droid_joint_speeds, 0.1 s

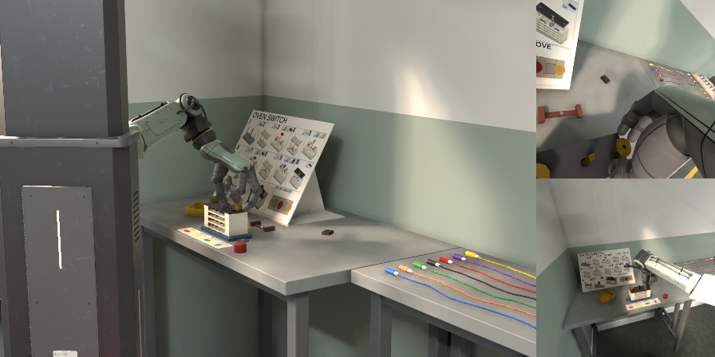R joints 22 -4 105 -36 -92 74, 404 -258 92, 0 0 -100, -18 -98 0, 38, tips 21 28 148, 31 84 149, 9 86 149, -13 49 73. Torso joints 783. Base. Camera -1643 -489 545, 98 7 -19, 7 -100 0

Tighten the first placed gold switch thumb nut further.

[0.00, 0.00, 0.00, 0.00, 0.00, 0.00, 0.69, -0.001, 0.015, 0.005, 0.000, 0.000, 0.000, 0.000, 0.000, 0.000, 0.000, 0.000, 0.000, 0.000, 0.000, 0.000, 0.00]
